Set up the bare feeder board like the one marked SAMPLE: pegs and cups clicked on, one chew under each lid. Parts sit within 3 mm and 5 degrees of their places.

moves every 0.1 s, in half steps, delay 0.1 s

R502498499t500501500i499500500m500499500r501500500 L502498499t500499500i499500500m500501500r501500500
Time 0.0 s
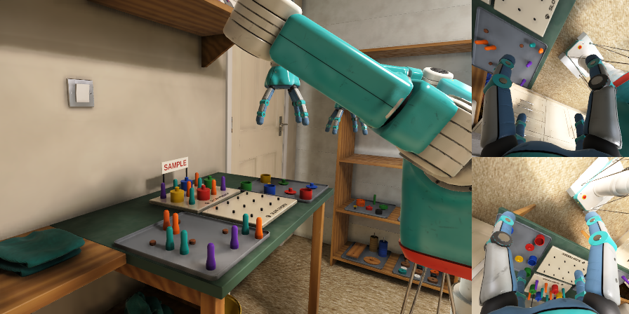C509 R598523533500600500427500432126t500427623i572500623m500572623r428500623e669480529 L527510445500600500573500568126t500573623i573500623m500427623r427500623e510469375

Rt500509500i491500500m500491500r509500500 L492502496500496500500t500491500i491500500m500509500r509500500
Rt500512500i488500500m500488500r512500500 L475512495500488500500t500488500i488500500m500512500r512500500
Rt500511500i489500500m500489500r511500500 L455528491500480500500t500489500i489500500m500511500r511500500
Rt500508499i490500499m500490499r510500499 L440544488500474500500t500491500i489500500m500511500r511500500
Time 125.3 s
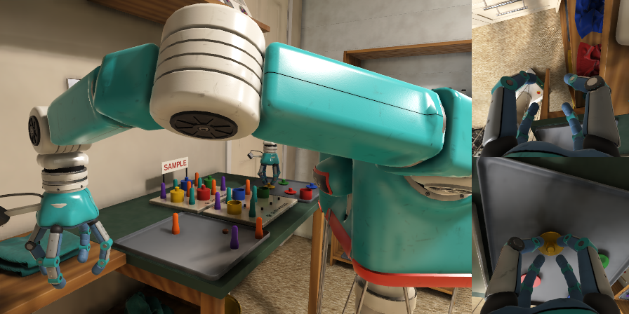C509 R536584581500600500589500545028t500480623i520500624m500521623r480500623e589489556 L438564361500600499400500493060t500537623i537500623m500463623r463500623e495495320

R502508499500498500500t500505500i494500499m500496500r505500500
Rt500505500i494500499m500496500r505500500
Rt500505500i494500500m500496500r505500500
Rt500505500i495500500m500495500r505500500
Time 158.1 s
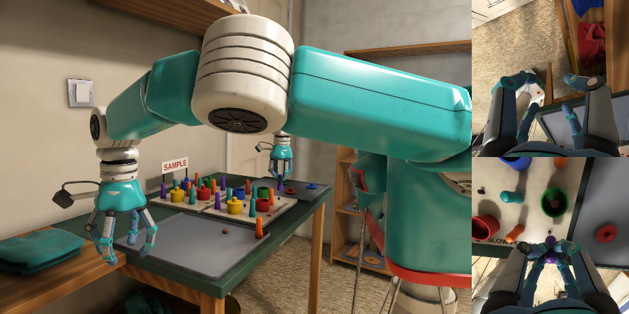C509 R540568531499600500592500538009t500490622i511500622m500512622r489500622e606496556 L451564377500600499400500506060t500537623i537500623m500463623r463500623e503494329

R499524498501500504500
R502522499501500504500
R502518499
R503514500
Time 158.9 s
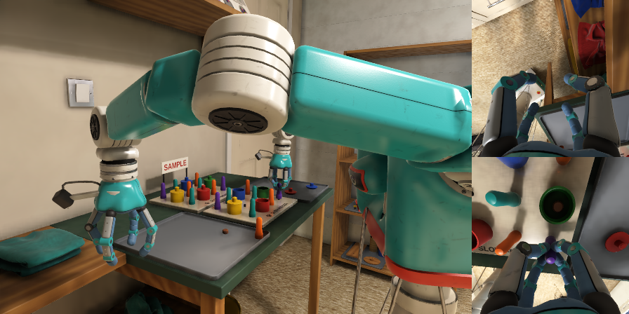C509 R540576530497600501592503538009t500490622i511500622m500512621r489500622e604499557 L451564377500600500400500506060t500537623i537500623m500463623r463500623e503494329

R503526500
R503528500
hold
hold
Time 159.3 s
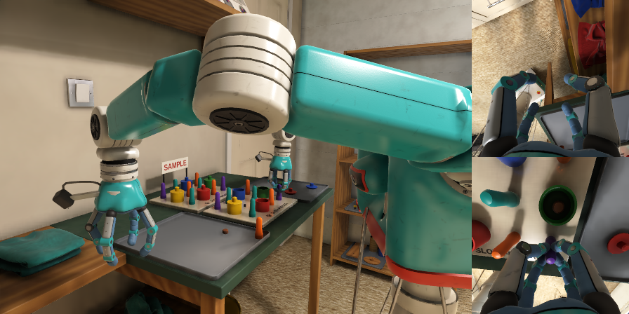C509 R540577530496600501592503538009t500490621i510500622m500512621r489500622e604499557 L451564377500600500400500506060t500537623i537500623m500463623r463500623e503494329

hold
R503504500
R502492499
R502490499
hold
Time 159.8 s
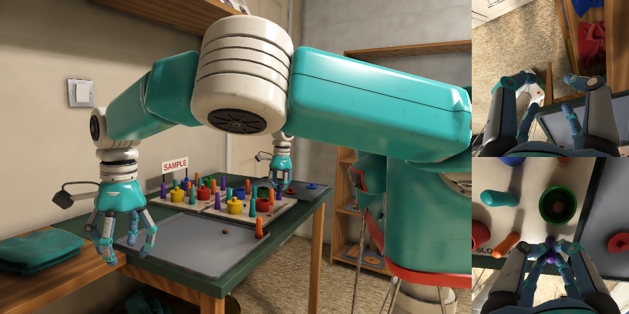C509 R540577530497600501592502538009t500490621i511500622m500512621r489500622e604499557 L451565378500600499400500506060t500537623i537500623m500463623r463500623e503494329

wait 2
R502492499t500526479i462500465m500464468r537500466
R502494499t500510494i484500491m500485492r516500491
Rt500499500i501500500m500501500r499500500
Rt500498500i502500500m500502500r498500500
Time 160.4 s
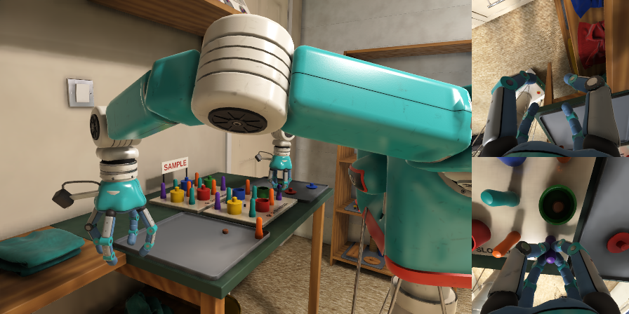C509 R540577530497600501592502538011t500489622i512500623m500513622r488500623e604499557 L451564377500600499400500506060t500537623i537500623m500463623r463500623e503494329

R502494499t500497499i502500499m500502499r498500499
R502490499t500497499i503500499m500503499r497500499
R502476499t500491500i510500499m500508500r492500500
R500458497t500492501i510500500m500509501
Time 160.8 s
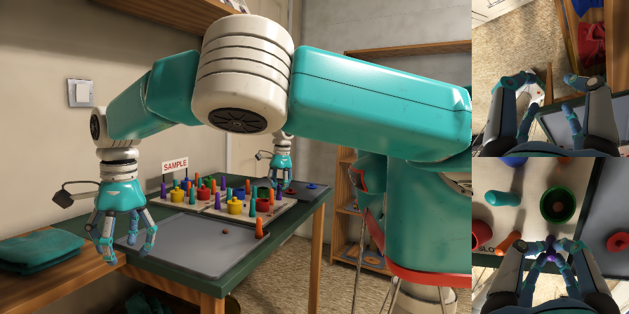C509 R540574530497600501592503538020t500484621i516500622m500517622r484500622e605498556 L451564377500600499400500506060t500537623i537500623m500463623r463500623e503494329

R497440481i507500500m500506501
R491432458t500497501i503500501m500502501r497500501
R481444432e456498495
R477460414e434504493
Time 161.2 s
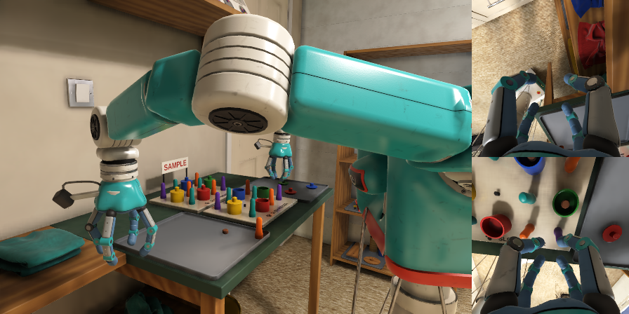C509 R538563524497600501592503538032t500478622i523500623m500523623r478500623e604496556 L451564377500600499400500506060t500537623i537500623m500463623r463500623e503494329

R474476404500500497500e417512492
R471490401
R473502400
R473506400
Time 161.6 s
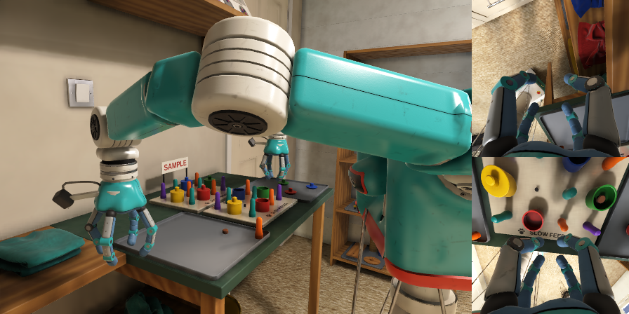C509 R531560501498600501592501538032t500478623i523500623m500523623r478500623e582500553 L451564377500600499400500506060t500537623i537500623m500463623r463500623e503495329

R473510400499500498500
R473512400
R473516403e407520445
R475518403e411518439
